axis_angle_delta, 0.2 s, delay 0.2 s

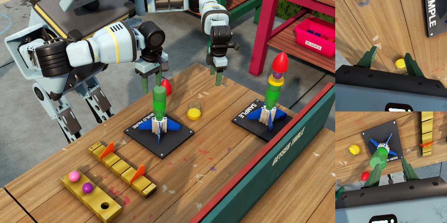R 499 -93 267, 0 0 -100, -15 -99 0, 51. L 562 257 133, 1 0 -100, 75 -66 1, 70. Base. Camera 1185 -928 1105, -44 60 -66, 80 61 2

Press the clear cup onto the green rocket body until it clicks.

right position: 0.0 -9.1 -4.4; rotation: 0.07 0.34 -0.94 1.4; gripper: 4.9
left position: 0.0 -0.5 -0.1
base: 0.0 0.0 0.0
